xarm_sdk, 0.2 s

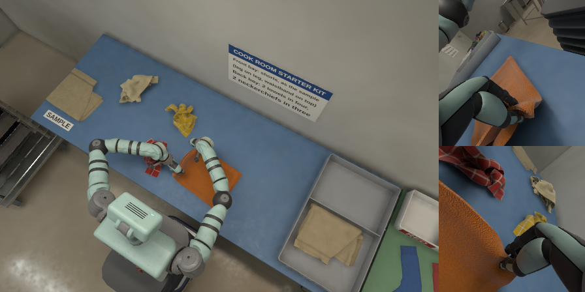R 585 90 63, 7 -10 -99, 22 97 -8, 1, tips 12 28 105, 19 43 106, 3 40 106. L 411 97 63, 0 -5 -100, 0 100 -5, 2, tips 12 -29 105, 18 -44 106, 1 -43 105. Base. Camera 162 -356 1707, 28 20 -94, 52 -85 -2
right.set_servo_cartesian([584.6, 90.1, 62.7, -175.4, 4.9, 167.9])
right.set_gripper_position(15)
right.move_thumb(11.9, 27.7, 104.8)
right.move_index(18.5, 43.3, 105.9)
right.move_middle(3.0, 40.3, 106.3)
left.set_servo_cartesian([410.8, 96.7, 62.9, -177.4, 0.1, -179.9])
left.set_gripper_position(21)
left.move_thumb(12.1, -29.1, 105.2)
left.move_index(17.7, -44.1, 106.0)
left.move_middle(1.2, -43.3, 104.7)
base.move(0.0, 0.0, 0.0)

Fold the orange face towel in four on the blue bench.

right.set_servo_cartesian([584.3, 80.9, 75.9, -176.2, 4.2, 168.1])
right.set_gripper_position(0)
right.move_thumb(18.0, 64.8, 84.6)
right.move_index(14.6, 18.4, 91.9)
right.move_middle(4.9, 26.4, 97.5)
left.set_servo_cartesian([410.3, 87.6, 76.3, -179.1, -0.2, -179.9])
left.set_gripper_position(0)
left.move_thumb(18.1, -68.2, 83.2)
left.move_index(15.3, -18.4, 91.3)
left.move_middle(4.4, -33.1, 98.0)
